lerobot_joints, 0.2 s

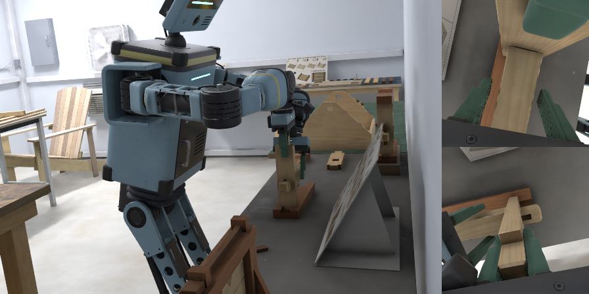R joints 98 31 -85 110 -94 94 -99, 412 -99 199, 1 0 -100, -2 -100 0, 22. L joints 84 21 -87 101 76 -68 -12, 410 -34 106, 0 -38 -93, -100 1 0, 60. Torso joints 492. Base. Camera 739 -1560 561, -33 92 -22, 94 32 -9
{"right_j1.pos": 98.2, "right_j2.pos": 30.6, "right_j3.pos": -84.8, "right_j4.pos": 110.5, "right_j5.pos": -93.9, "right_j6.pos": 93.8, "right_j7.pos": -99.4, "right_grip.pos": 20, "left_j1.pos": 84.4, "left_j2.pos": 20.8, "left_j3.pos": -87.0, "left_j4.pos": 101.3, "left_j5.pos": 75.7, "left_j6.pos": -68.0, "left_j7.pos": -11.5, "left_grip.pos": 54, "t1.pos": 492.2, "forward.pos": 0.0, "left.pos": 0.0, "turn_left.pos": 0.0}

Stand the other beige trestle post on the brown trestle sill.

{"right_j1.pos": 98.1, "right_j2.pos": 30.8, "right_j3.pos": -84.6, "right_j4.pos": 110.6, "right_j5.pos": -93.8, "right_j6.pos": 93.5, "right_j7.pos": -99.5, "right_grip.pos": 9, "left_j1.pos": 84.7, "left_j2.pos": 21.1, "left_j3.pos": -86.7, "left_j4.pos": 101.8, "left_j5.pos": 76.0, "left_j6.pos": -68.3, "left_j7.pos": -11.4, "left_grip.pos": 54, "t1.pos": 492.2, "forward.pos": 0.0, "left.pos": -0.1, "turn_left.pos": 0.0}
